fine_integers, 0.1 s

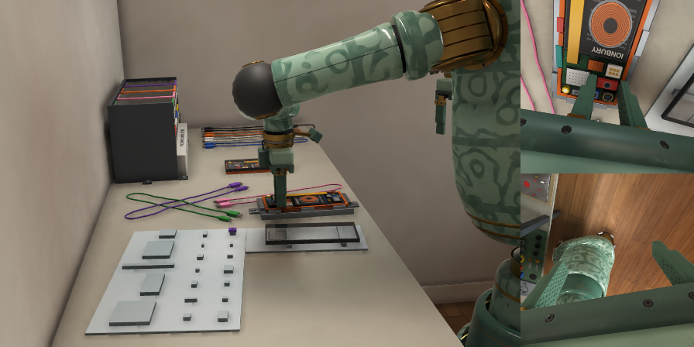R 379 -255 890, -1 0 -100, 0 -100 0, 110. L 486 240 798, 0 0 -100, -82 57 0, 28. Base. Camera -504 1121 1285, 73 -61 -31, -65 -76 -3
37934,-25458,88975,31406,6,-196,11000,48559,23991,79762,14592,-27803,18,2777,0,0,0

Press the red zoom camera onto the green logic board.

37925,-25464,88992,31405,7,-194,11000,48529,24045,79715,14597,-27800,13,3999,-1,0,1
